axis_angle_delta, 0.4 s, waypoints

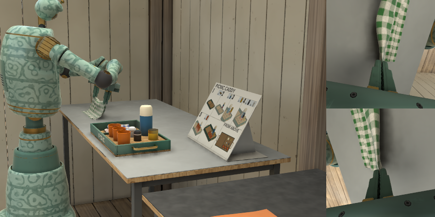R 392 -90 98, -24 13 -96, 97 2 -24, 2. L 394 149 98, -26 -13 -96, -97 5 25, 2. Base. Camera -322 -2605 556, 39 90 -19, 92 -39 0

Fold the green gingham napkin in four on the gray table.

right position: 2.4 0.0 -2.1; rotation: 0.01 0.99 0.13 2.7; gripper: 0.0
left position: 2.5 0.1 -2.2; rotation: 0.01 0.99 -0.15 2.7; gripper: 0.0
